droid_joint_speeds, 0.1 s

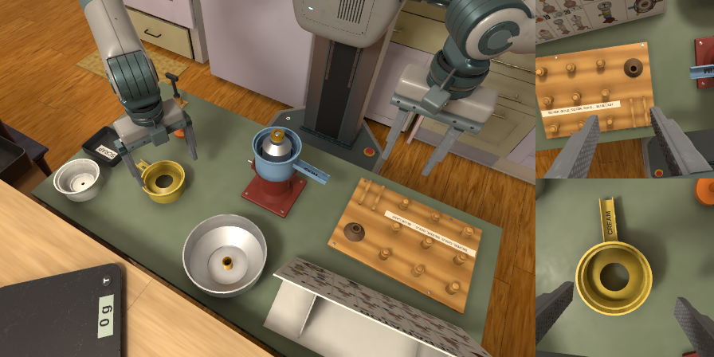R joints 99 29 -108 89 -82 76 -8, 666 -163 81, 0 0 -100, -91 41 0, 125. L joints 121 56 -108 117 108 -90 58, 511 310 246, 0 0 -100, 1 -100 0, 63. Torso joints 530. Base. Camera 970 275 716, -51 -28 -82, -50 87 2

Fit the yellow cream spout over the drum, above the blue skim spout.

[-0.02, 0.01, 0.00, -0.02, -0.01, -0.01, -0.03, 0.03, 0.00, 0.00, 0.00, 0.00, 0.00, 0.00, 0.00, 0.51, 0.000, 0.000, 0.000, 0.00]
